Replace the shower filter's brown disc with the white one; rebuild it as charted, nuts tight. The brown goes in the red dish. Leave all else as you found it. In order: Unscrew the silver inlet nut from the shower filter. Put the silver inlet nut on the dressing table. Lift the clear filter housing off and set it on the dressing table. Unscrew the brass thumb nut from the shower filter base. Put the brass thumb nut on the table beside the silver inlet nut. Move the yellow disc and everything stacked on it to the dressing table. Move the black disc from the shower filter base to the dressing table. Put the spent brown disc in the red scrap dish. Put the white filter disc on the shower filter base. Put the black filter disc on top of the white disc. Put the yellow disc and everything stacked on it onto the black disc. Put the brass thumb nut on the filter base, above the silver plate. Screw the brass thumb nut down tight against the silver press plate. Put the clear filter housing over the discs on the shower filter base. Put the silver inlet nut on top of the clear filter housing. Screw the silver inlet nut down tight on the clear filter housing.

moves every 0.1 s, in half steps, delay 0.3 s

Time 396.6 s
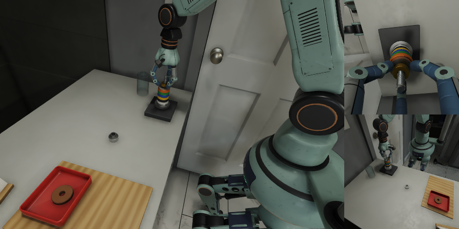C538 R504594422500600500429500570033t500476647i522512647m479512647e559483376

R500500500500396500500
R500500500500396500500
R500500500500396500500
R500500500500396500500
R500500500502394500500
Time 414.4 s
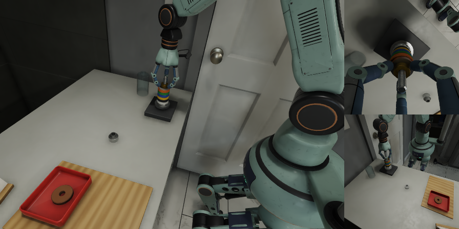C538 R504594422500600500500500400033t500475647i522513647m479512647e559483376

R500500500500478500500
R500500500
hold
Rt500505500i495497500m505498500
R500500500500502500500
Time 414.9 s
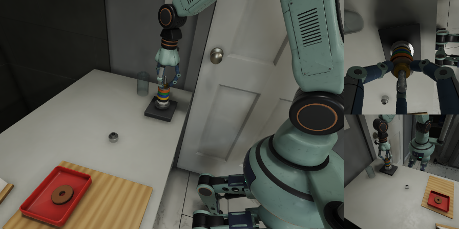C538 R504594422500600500561500421033t500475647i522513647m479512647e559483377

R500500500500504500500t500505500i494497500m505497500
R500500500500506500500t500505500i499499499m505497500
R500500500500510500500t500502499i497498498m502499499
R500502500500518500500t500513494i483489490m516491491
R500502500500526500500t500521488i471483482m526484482
R500500500500538500500t500522488i471483481m527484481
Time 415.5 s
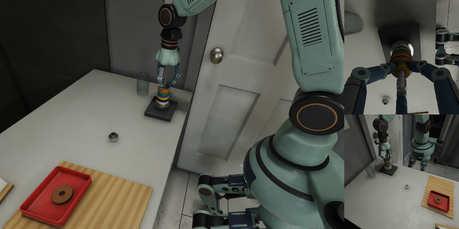C538 R504594422500600500559500419025t500480647i518511648m483510647e559483376

R500500500500552500500i473484482
R500500500500562500500
R502500500500570500500
R502500500500572500500
R500500500500572500500
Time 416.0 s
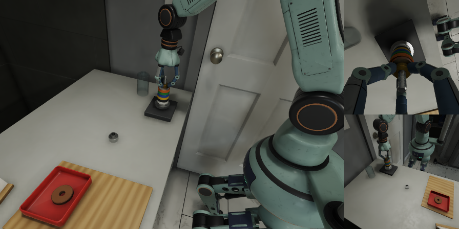C538 R504595422500600500533500405020t500482646i516510646m485508646e558483377

R500500500500574500500t500524486i470483479m529484479
R502502498500572500500t500523487i471483480m528485480
R502502498498572500500t500521488i473485482m525486482
R500502498498572500500t500522487i472484481m527485481
R500502498500564500500t500525485i469482477m530483477
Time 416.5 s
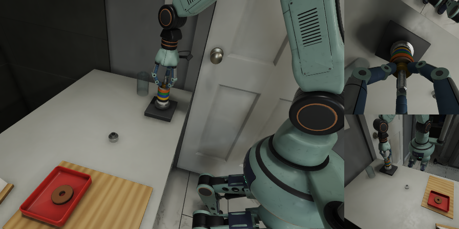C538 R504595422500600500467500406020t500482646i516509646m485508646e559483376

R500502498500556500500t500528482i466480473m533481473
R500502498500554500500t500529481i465479471m534481471
R500502498500554500500i465479472
R500500498500554500500
R500500498498554500500
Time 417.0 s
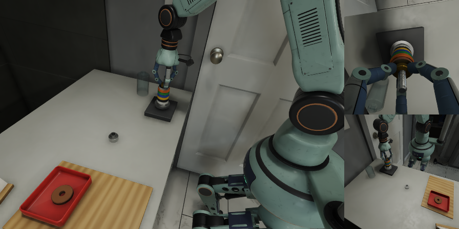C538 R504595422500600500419500442019t500482646i516509646m485508646e559483377

R498502498500554500500
R498500498500554500500
R498500498500554500500
R498502498500554500500
R498500498500554500500
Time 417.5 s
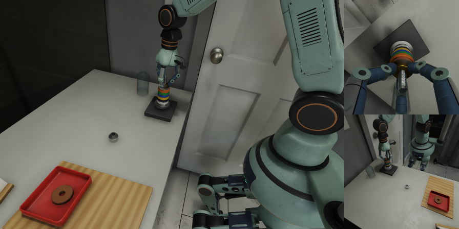C538 R504595422500600500401500488019t500483645i516509646m485508645e558483377

R498500498500554500500
R498502498500554500500
R498502498500554500500
R498500498500554500500
R496500497500554500500
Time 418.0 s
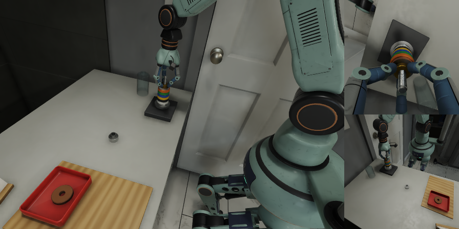C538 R504595422500600500407500538019t500483645i516509646m485508646e558483377

R496502497500554500500
R496502499500554500500
R496500499500554500500i464481472m533480472
R496500499500554500500
R496502499500554500500
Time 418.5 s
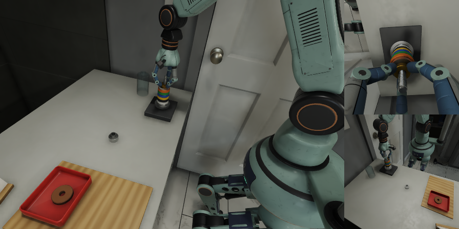C538 R504595422500600500437500577019t500483645i517509646m486509645e559483377

R496502499500554500500
R496500499500554500500
R496502499500554500500
R496502501500540500500i463483472m532478472
R496500501500526500500
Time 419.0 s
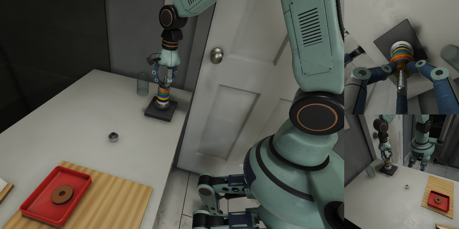C538 R504595422500600500481500598019t500483645i517508646m486509645e559483376

R496500501500520498500
R496502501500518498500
R496502501500518500500
R496502501500520500500
R496500501498520500500
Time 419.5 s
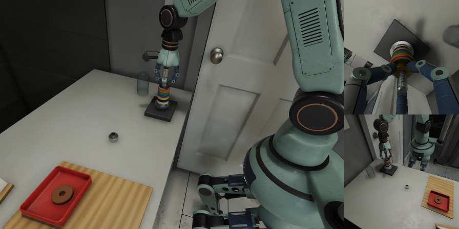C538 R504595422500600500514500599019t500483645i517508646m486509645e559483376

R496500501498518500500
R498502502500518500500
R498502502500518500500i463483472m532478472
R498500502500518500500
R498500502500518500500
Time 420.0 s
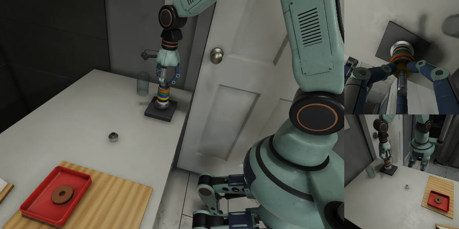C538 R504595422500600500531500595019t500483645i517508646m486509645e559483376

R498502502500520500500
R498502502500520500500
R498500502498518500500t501529481i462484472
R497502504498518500500
R497502504500518500500
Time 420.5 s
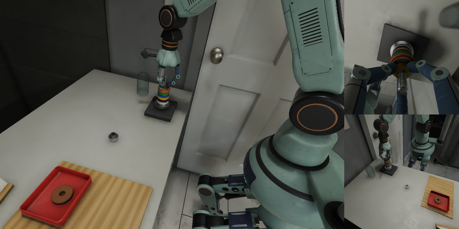C538 R504595422500600500546500589019t500483645i517508646m486509645e559483376

R498502502500520500500
R498502502500520500500
R497502504498518500500t501529481i461486472m531477472
R497502504498518500500
R497502504500520500500
